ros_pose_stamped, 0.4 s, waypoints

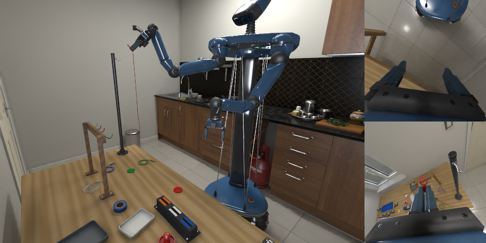R 568 -656 750, 77 -21 -60, -49 -81 -34, 7. L 522 -102 201, 0 0 -100, 0 100 0, 94. Base. Camera 1591 176 633, -87 -41 -28, -42 91 0
right_pose: {position: {x: 0.5676, y: -0.6563, z: 0.7498}, orientation: {x: -0.840, y: 0.309, z: -0.444, w: 0.038}}
right_gripper: {position: 0.0074}
left_pose: {position: {x: 0.5222, y: -0.1020, z: 0.2015}, orientation: {x: 0.001, y: -1.000, z: 0.000, w: 0.000}}
left_gripper: {position: 0.0940}
base: {forward: 0.0000, left: 0.0000, turn_left: 0.000}

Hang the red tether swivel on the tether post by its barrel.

right_pose: {position: {x: 0.5639, y: -0.6754, z: 0.7439}, orientation: {x: -0.845, y: 0.328, z: -0.419, w: 0.047}}
right_gripper: {position: 0.0002}
left_pose: {position: {x: 0.5221, y: -0.1020, z: 0.2015}, orientation: {x: 0.001, y: -1.000, z: 0.000, w: 0.000}}
base: {forward: -0.0001, left: 0.0000, turn_left: 0.000}
